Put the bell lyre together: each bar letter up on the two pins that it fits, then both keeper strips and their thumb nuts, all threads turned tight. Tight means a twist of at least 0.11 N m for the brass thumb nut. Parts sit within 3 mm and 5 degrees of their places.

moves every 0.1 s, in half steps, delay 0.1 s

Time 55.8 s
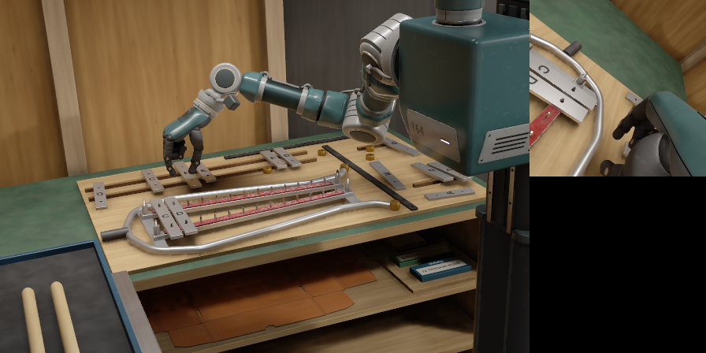C521 R445653663493600496407492465016t515525625i515569626m506543574r490541564l478540559e547625659

R495500605503500495500r500499501l501499501
R497510594
R498526576
R500540549
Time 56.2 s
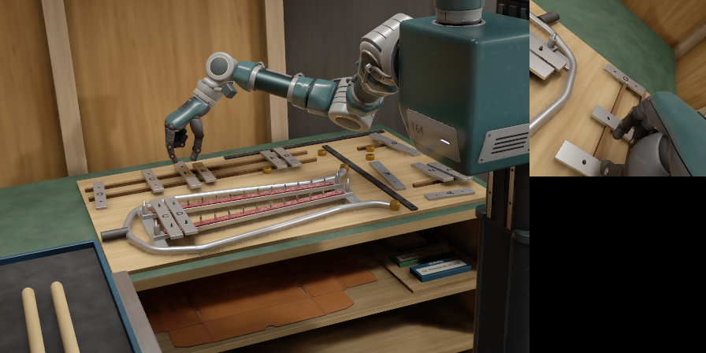C521 R444654681496600497407495465016t515525625i515569626m506543574r490540566l479539560e542620662

R500538523503500499500
R501528505
hold
hold
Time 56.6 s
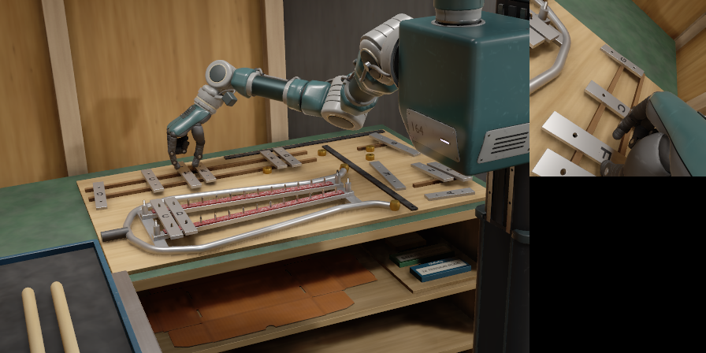C521 R444661688496600498407495464016t515525625i515569626m506543574r490540566l479539560e539620661

hold
hold
R501508498499502502500
R498518499501502503500
R499522497
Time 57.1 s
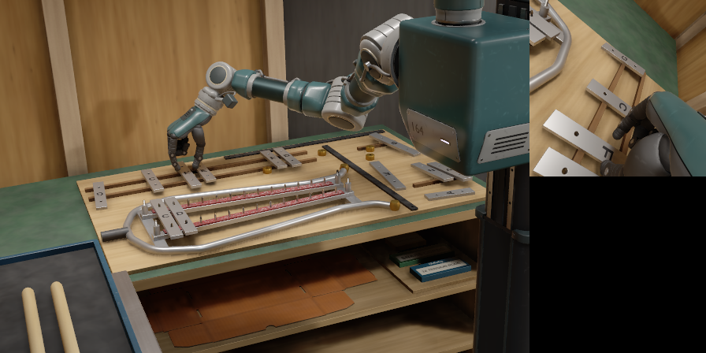C521 R444663688495600497406495465016t515525625i515569626m506543574r490540566l479539560e539621660

R501516498
R501508498
R501502498
hold
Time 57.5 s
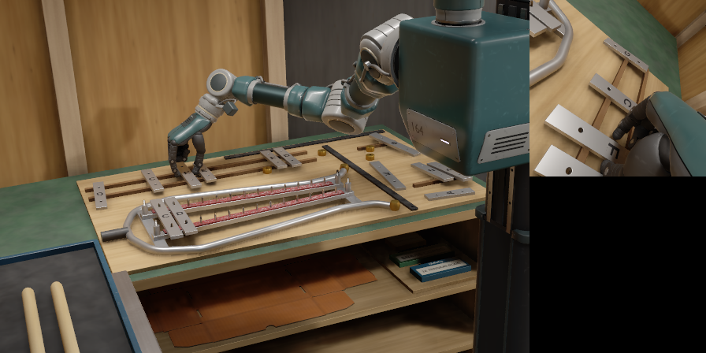C521 R444666688495600498406495465015t515526625i515569626m506543574r490540566l479539560e539622660

hold
Rt500506500i500494500
hold
Rt500506500i500493500
Rt500504499i500495499
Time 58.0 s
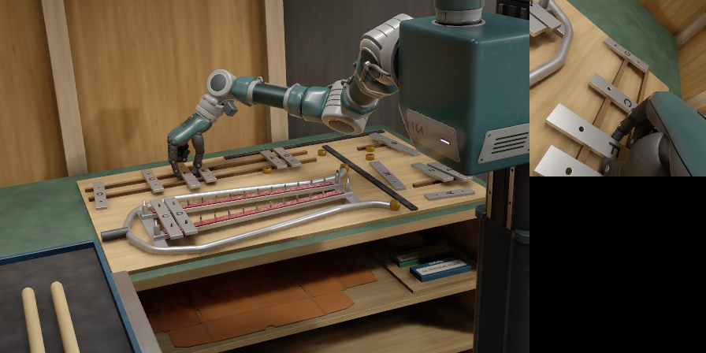C521 R444666688495600498406494465011t515528625i515565626m506543574r490540566l479539560e539622660

Rt501509497i502490497m500500498r500500498l500501498
Rt501514495i502485495m500500497r500500497l501500497
Rt501516495i502485495m500500497l501500497
Ri502485495m500500497r500500497l501500497
Rm500500497r500500497
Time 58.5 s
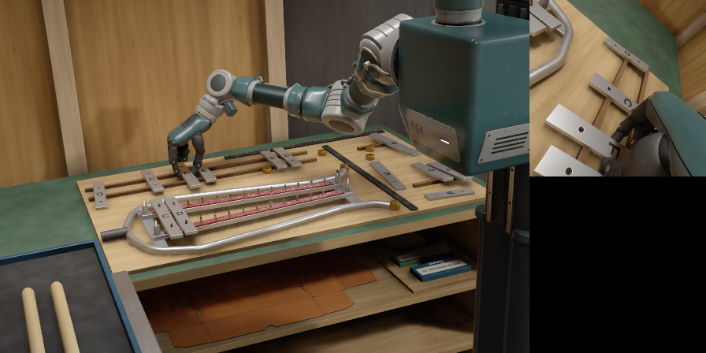C521 R444666688495600498406495465010t515529624i515564626m506543571r490540563l479539557e539622660

Rm500500497l500500498
Rt502516496m500500497r499500497l500500498
R504496498
R504484498m500500497r500501497l500501498
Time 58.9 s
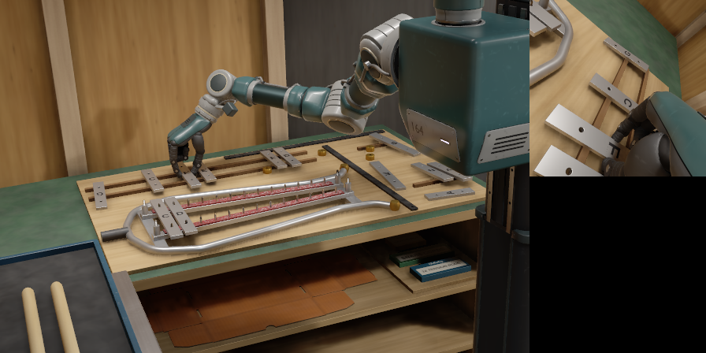C521 R444666688495600498406494465010t515529624i515563626m507543568r490540560l479539554e539622660

R502468497
R504446490
R509434477m500501498r499501499l500501499e512482514
R516440447e528496508
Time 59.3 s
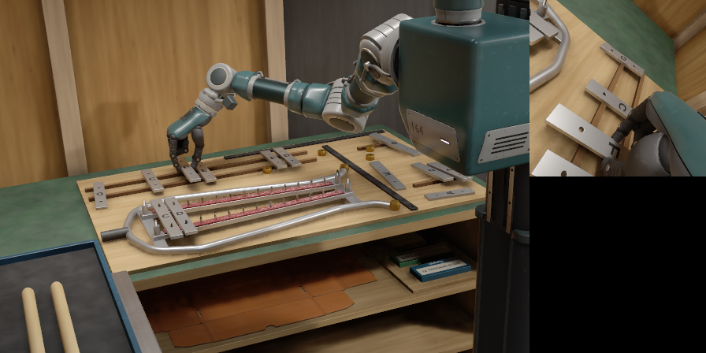C521 R444661688495600498406495465010t515529625i515563626m507544565r490541557l479540552e539621661

R524460419e539512498
R530482401498500499500m500501499r500501499l500501499
R533492396
R532498393
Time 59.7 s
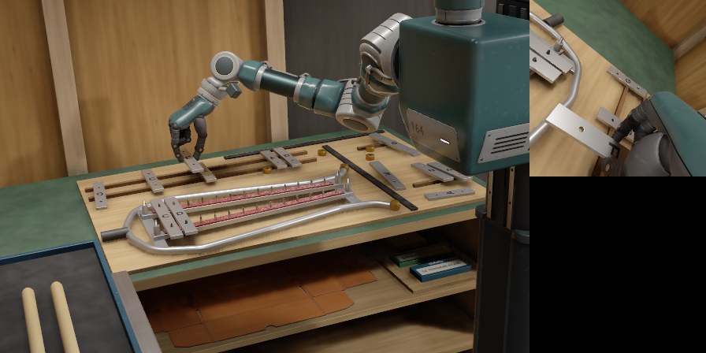C521 R448652674495600498406495466010t515529625i515563626m507545563r490542557l478541552e547623661

R532500393
R531500395
R531500395499500497500
R531498395
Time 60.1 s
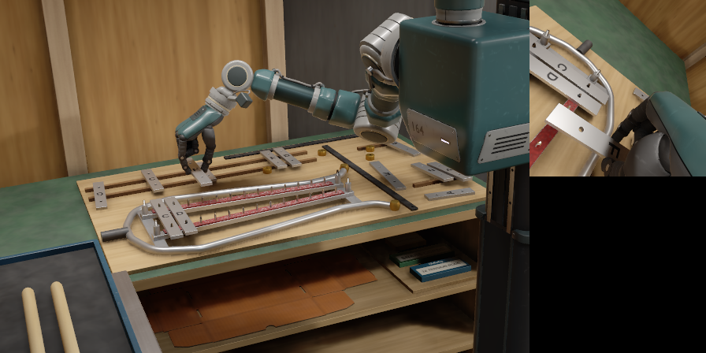C521 R454652653495600498406495466011t515529625i515563626m507545563r490542556l478542551e556628657

R530502397
R528510407
R524518423
R516526451
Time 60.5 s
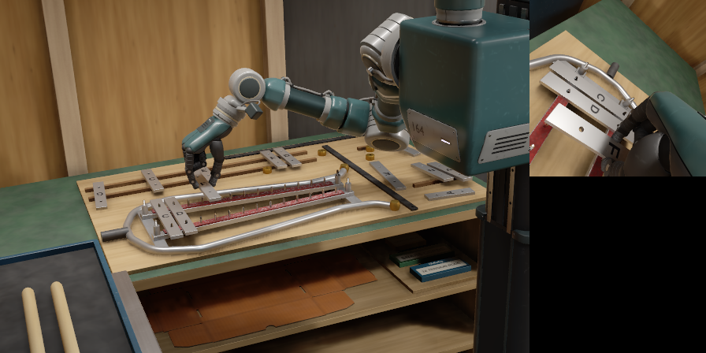C521 R460653633496600498406496466011t515529625i515563626m507545563r490542556l478542551e560632654

R507528476
R502520492
hold
hold
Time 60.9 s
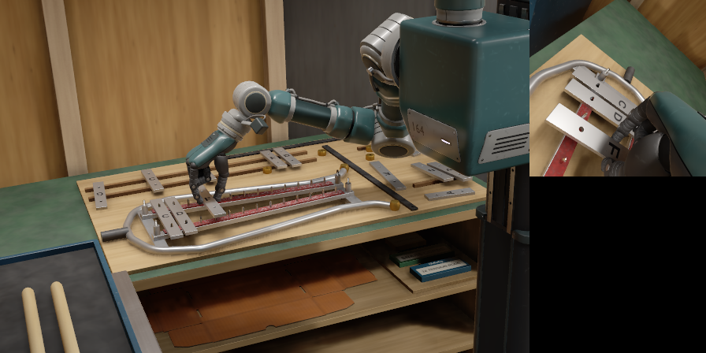C521 R462658626496600498406496466011t515529625i515563626m507545563r490542556l478542551e562634651

hold
hold
R500500500500500496500
R500504500500498496500
R500506500
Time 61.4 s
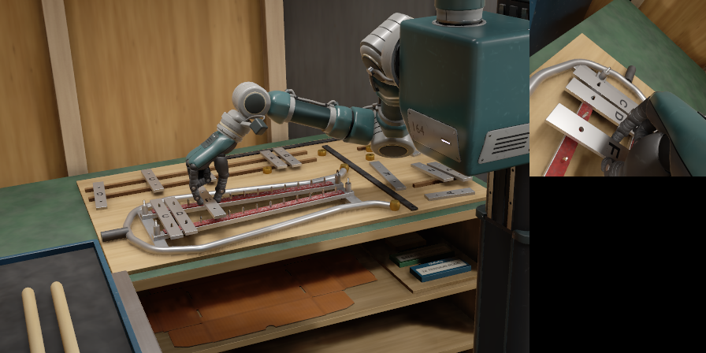C521 R462658626498600498406497466011t515529625i515563626m507545563r490542556l478542551e562634651

R501508498
R501508498
R501510498
R501510498
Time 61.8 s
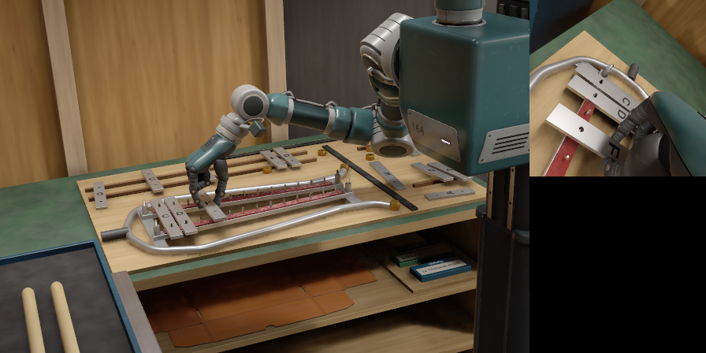C521 R462660626498600498406498465011t515529625i515563626m507545563r490542556l478542551e562634651

R501510498
R501508498
R501506498
hold
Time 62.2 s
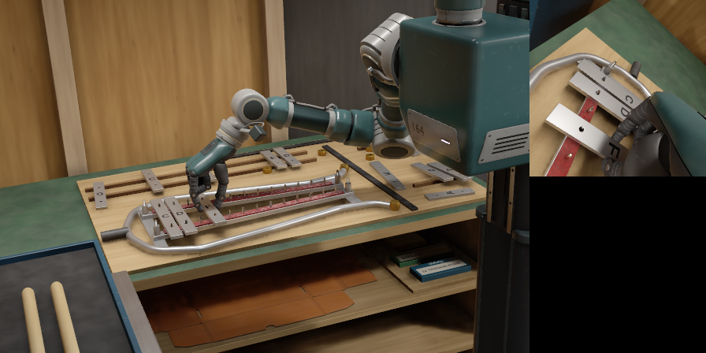C521 R462662626498600498406498465011t515529625i515563626m507545563r490542556l478542551e562635651

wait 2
R501500498t500508498i501492498
Rt501500500i500499500
Rt500499500i500501500
Rt500499500i500502500
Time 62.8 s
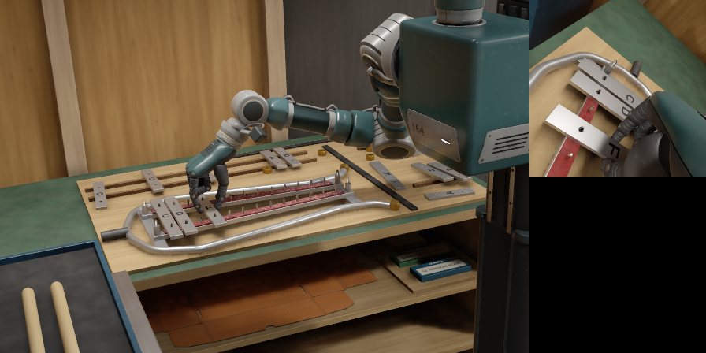C521 R462662626498600498406498465012t515528625i515564626m507545563r490542556l478542551e562635651

Rt500498500i500502500
Rt500498500i500502500
Rt500497500i500503500
Rt500499500m500499504r500500503l501498502
Rm500498507r500499504l500499503
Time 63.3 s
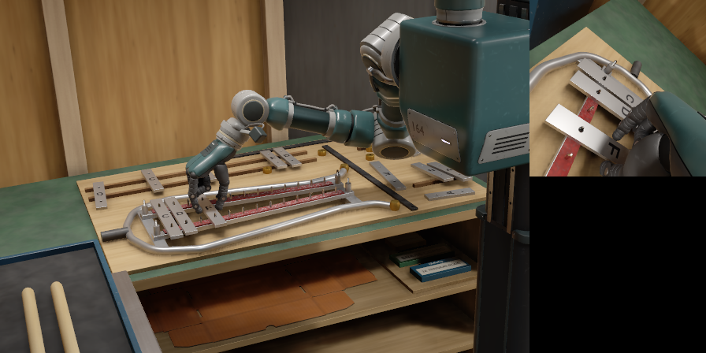C521 R462662626498600498406498465017t515525625i515568626m507545563r490542556l478542551e562635651

Rm500498507r500497504l501498506
Rm500500506r500499505l500500504
Ri500499500m499500505l500500502
R502482497m500500502r500500504l500500502
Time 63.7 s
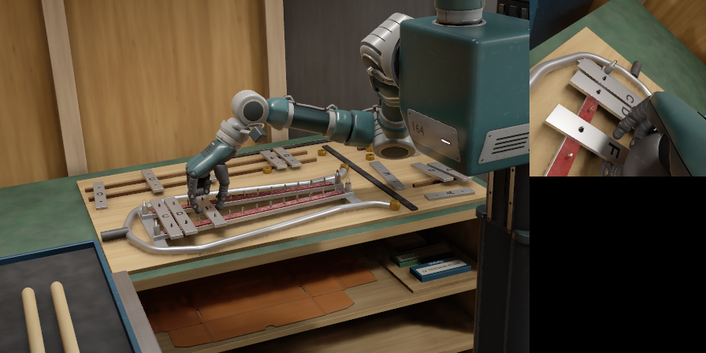C521 R462662626498600498406498465017t515525625i515569626m507543571r490540562l478540557e562635651

R502452497m500500502r500500502
R501426498r500500502
R501418498l501500501
R501418498r500500501
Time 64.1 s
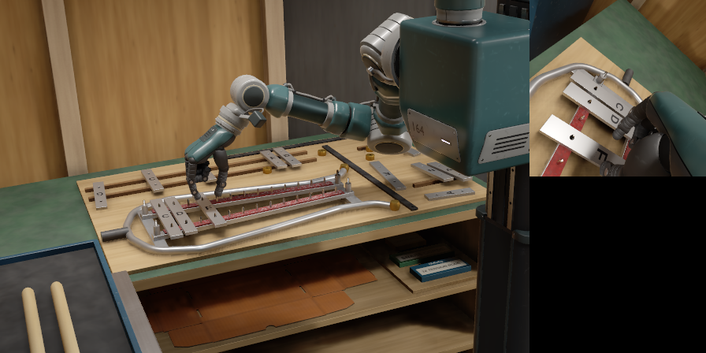C521 R462652626498600498406498465016t515525625i515569626m507543574r490540565l478540558e560633653

R501418498
R501436498l500499501
R501466498
hold
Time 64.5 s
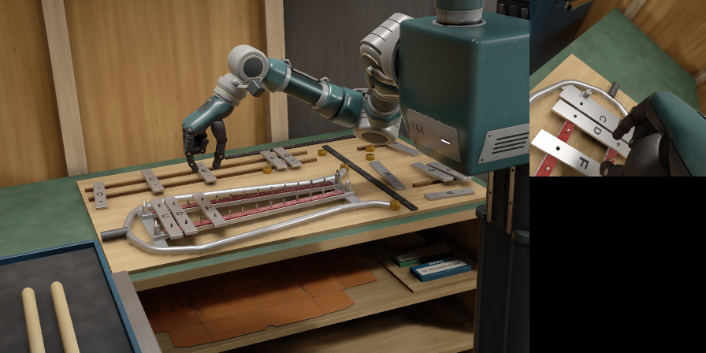C521 R462638626498600498406498465016t515525625i515568626m507543574r490540566l479539559e555628657

hold
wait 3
R502498501502500501500
R499496509504502500500
R498496522510502504500
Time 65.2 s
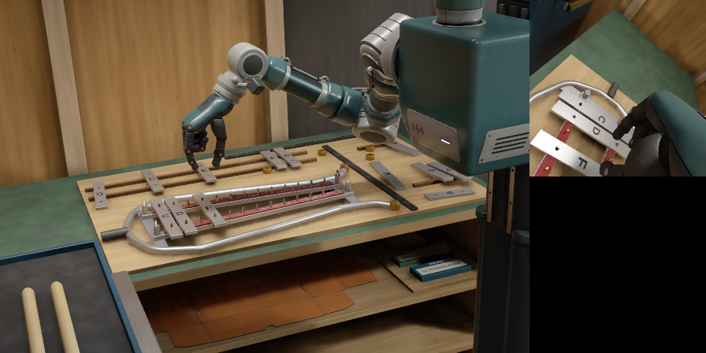C521 R462638627498600499406498465016t515525625i515568626m507543574r490540566l479539560e554628657

R496494537516502505500e502498501
R494490552519502507500e503502499
R494486567524504507500e501502498
R498482581529504506500e504502498
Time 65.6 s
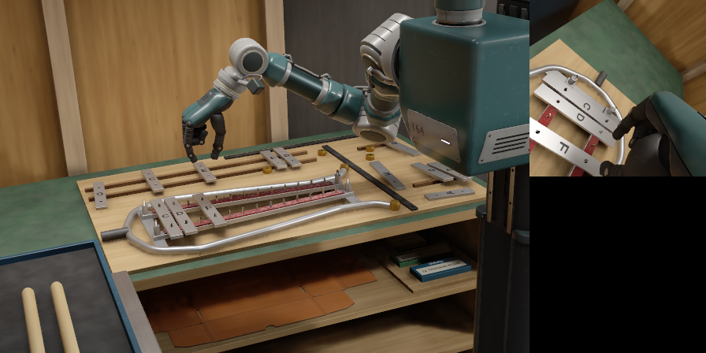C521 R461637636495599509406498466016t515525625i515568626m507543574r490540566l479539560e554627658

R504478594536506506500e504502498
R509474608539508505500e505504496
R518470621543510503500e507504497
R529464633546512498500e507504497
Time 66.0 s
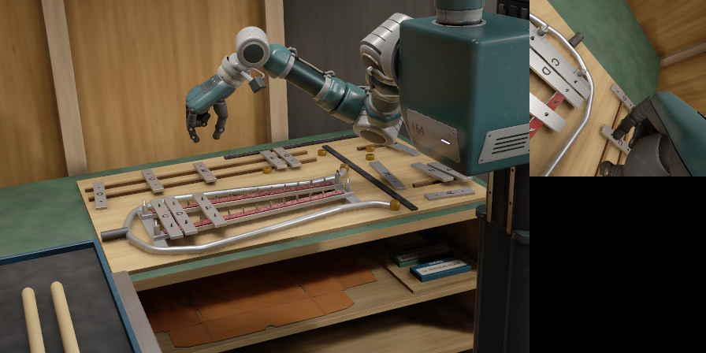C521 R461632657492594533404502470016t515525625i515568626m507543574r490540566l479539560e555628657

R545460642549514492500e507504497
R562456648551518489500e507504497
R583454652551522482500e509504496
R605452651549524474500e509504496
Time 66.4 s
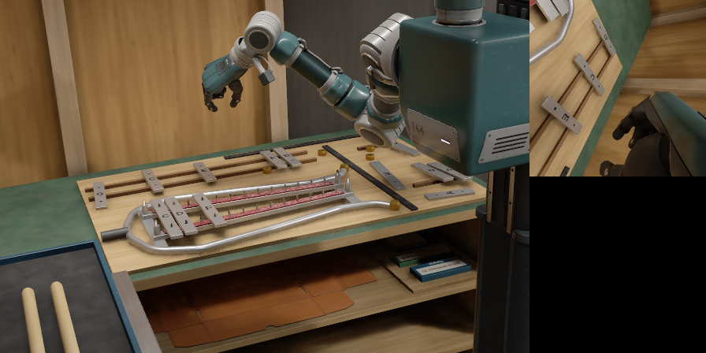C521 R471624687502578563403515483016t515525625i515568626m507543574r490540566l479539560e557629656

R629450646546528467500e510504495
R653452638541530459500e510506495
R675454623534534453500e512506496
R694460604524538449500e510506495
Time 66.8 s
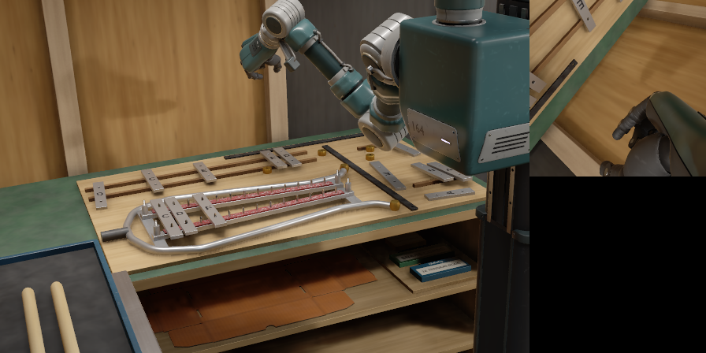C521 R504612720535550579411543513016t515525625i515568626m507543574r490540566l479539560e560631655

R706464581513540445500e506506494
R702474557500540446500e489506495
R659486539486534458500e452504499
R582496527479524480500e412496505
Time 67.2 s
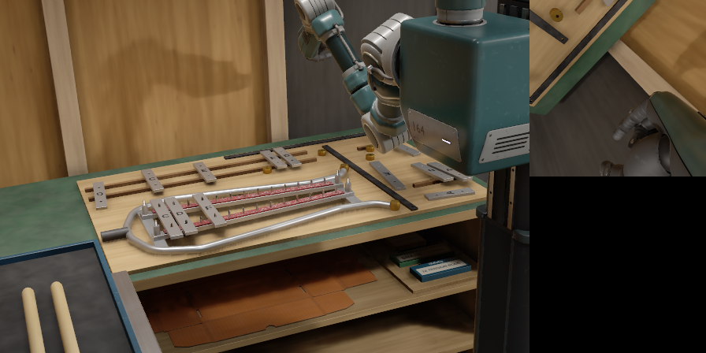C521 R541606733565532569433567532016t515525625i515568626m507543574r490540566l479539560e560632654

R509498520479512499500e389482509
R473494517480506509500e385468512
R468490513481504512500e389454512
R476486513478502513500e398444513
